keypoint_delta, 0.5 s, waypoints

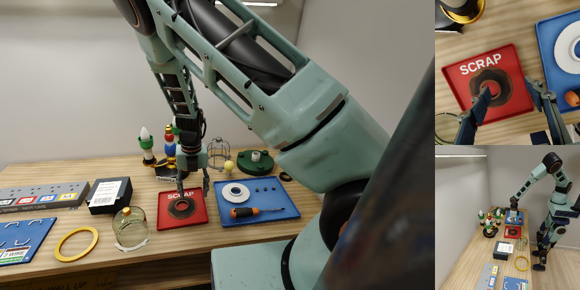R -75 514 537, 0 100 0, 99 0 15, 68. Base. Camera 580, 1 51 86, 100 -2 0

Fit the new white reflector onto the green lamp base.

R655496553500499500500499500 B500500500
